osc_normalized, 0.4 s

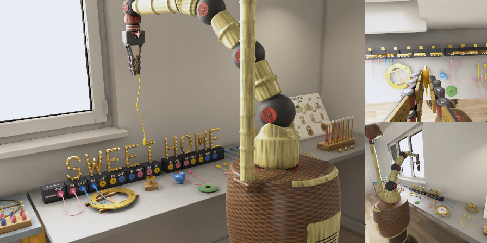R 690 229 539, 5 -1 -100, 0 -100 1, 10. Base. Camera -821 927 671, 83 -52 -22, -54 -84 -3

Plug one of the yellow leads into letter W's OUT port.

[0.028, 0.298, -0.659, 0.000, 0.000, 0.000, 1.00, 0.000, 0.000, 0.000]
